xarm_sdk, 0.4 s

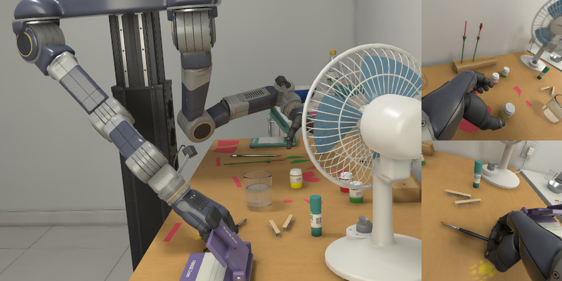R 398 293 -4, -30 16 -94, 48 88 0, 0, tips 18 36 106, 20 52 108, 6 44 67, -10 40 60, -21 39 54. L -14 482 100, 73 -23 -64, -31 -95 0, 70, tips 15 -5 125, 21 -90 126, 4 -89 125, -12 -90 122, -28 -92 108. Camera 1439 460 462, -96 -16 -22, -15 99 -8
right.set_servo_cartesian([397.8, 293.0, -3.9, -180.0, -20.1, 151.5])
right.set_gripper_position(0)
right.move_thumb(17.9, 36.4, 106.0)
right.move_index(19.8, 52.4, 107.9)
right.move_middle(6.2, 43.7, 67.3)
right.move_ring(-9.8, 40.0, 59.7)
right.move_little(-21.4, 39.3, 54.2)
left.set_servo_cartesian([-13.8, 481.8, 100.4, -179.8, -49.9, -18.1])
left.set_gripper_position(617)
left.move_thumb(15.1, -4.6, 124.5)
left.move_index(21.0, -89.5, 125.5)
left.move_middle(4.1, -89.0, 125.3)
left.move_ring(-12.4, -90.3, 121.6)
left.move_little(-27.7, -91.6, 108.4)

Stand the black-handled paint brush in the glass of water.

right.set_servo_cartesian([397.2, 293.6, 15.6, -180.0, -20.1, 151.5])
right.move_thumb(17.8, 39.9, 104.6)
right.move_index(20.0, 48.3, 105.9)
right.move_middle(6.2, 44.7, 64.6)
right.move_ring(-9.8, 41.1, 57.6)
right.move_little(-20.4, 40.3, 52.3)
left.set_servo_cartesian([-13.5, 481.9, 100.5, -179.8, -49.9, -18.1])
left.set_gripper_position(616)
left.move_thumb(15.2, -4.7, 124.5)
left.move_index(21.0, -89.7, 125.5)
left.move_middle(4.1, -89.2, 125.3)
left.move_ring(-12.5, -90.3, 121.6)
left.move_little(-27.5, -91.6, 108.0)
